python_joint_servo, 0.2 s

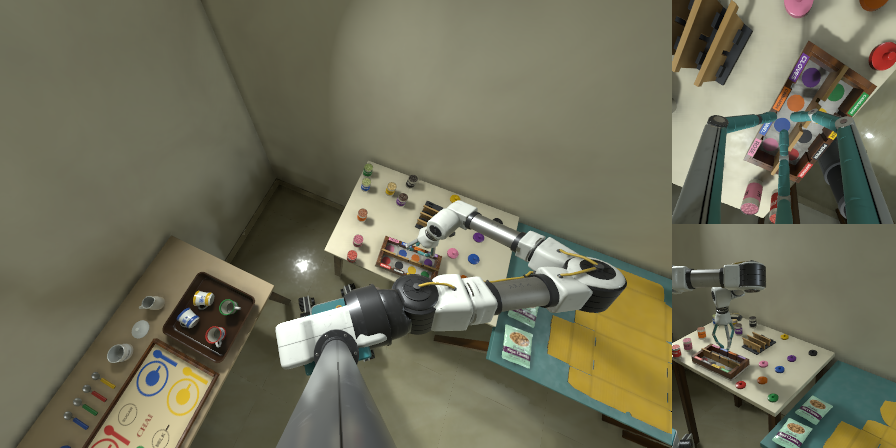R joints 60 105 -92 126 -104 60 62, 228 -430 88, 0 0 -100, -80 60 0, 24, tips 0 -19 199, 15 9 198, -16 9 198. Torso joints 444. Base. Camera 30 -25 1143, 35 -9 -93, -25 -97 -1
arm.servo_j([1.046, 1.825, -1.608, 2.191, -1.807, 1.050, 1.075])
arm.gripper.move(0.024)
arm.move_thumb(0.000, -0.019, 0.199)
arm.move_index(0.015, 0.009, 0.198)
arm.move_middle(-0.016, 0.009, 0.198)
torso.move(0.444)
base.move(0.000, 0.000, 0.000)

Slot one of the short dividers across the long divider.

arm.servo_j([1.055, 1.785, -1.568, 2.012, -1.701, 1.068, 0.935])
arm.gripper.move(0.030)
arm.move_thumb(0.000, -0.021, 0.199)
arm.move_index(0.019, 0.011, 0.200)
arm.move_middle(-0.019, 0.011, 0.200)
